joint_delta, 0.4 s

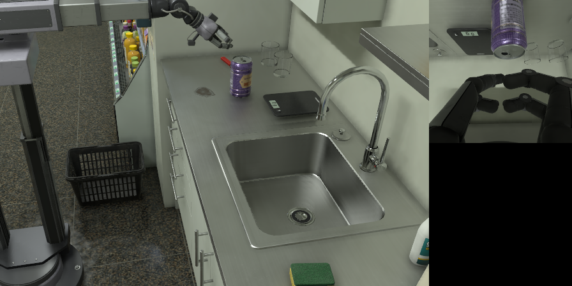R joints -91 106 143 0 -40 -90, 35 918 223, -1 77 -64, -100 -1 0, 0, tips 0 0 147, 18 11 108, -18 11 109, -18 -11 109. Torso joints 961. Camera 1666 503 908, -81 18 -56, 21 98 1

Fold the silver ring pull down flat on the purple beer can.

R491503503501501499500t500500500i500500500m500500500r500500500
